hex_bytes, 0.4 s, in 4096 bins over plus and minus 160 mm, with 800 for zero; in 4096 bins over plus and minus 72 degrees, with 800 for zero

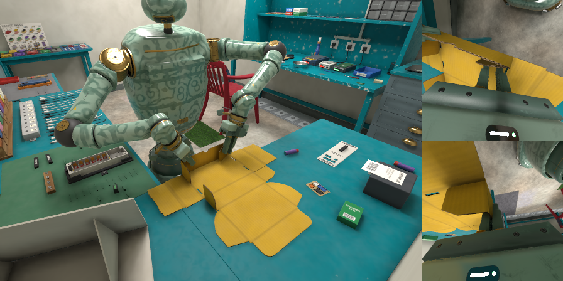R -79 534 703, 42 87 27, -59 3 81, 3. L 62 530 771, -28 94 -21, 75 35 56, 15. Base. Camera 578, 0 53 85, 100 1 0

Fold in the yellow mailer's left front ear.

8068027FE800800800FFF88A76D7DD800800800DBA800800800
